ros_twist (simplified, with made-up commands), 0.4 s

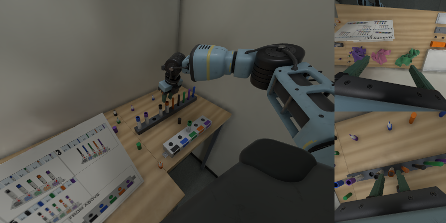R 646 -318 127, 26 5 -96, 18 -98 0, 33. L 464 374 491, 0 0 -100, 0 100 0, 110. Base. Head -31 42. Camera 183 -43 524, 63 -38 -67, -51 -86 0

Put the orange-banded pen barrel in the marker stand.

right_twist: {linear: {x: 0.007, y: -0.004, z: -0.074}, angular: {x: 0.00, y: 0.00, z: -0.02}}
right_gripper: {position: 0.033}
left_twist: {linear: {x: 0.000, y: 0.000, z: 0.000}, angular: {x: 0.00, y: 0.00, z: 0.00}}
left_gripper: {position: 0.110}
cmd_vel: {linear: {x: 0.000, y: 0.000}, angular: {z: 0.000}}
head: {pan: 0.00, tilt: 0.00}
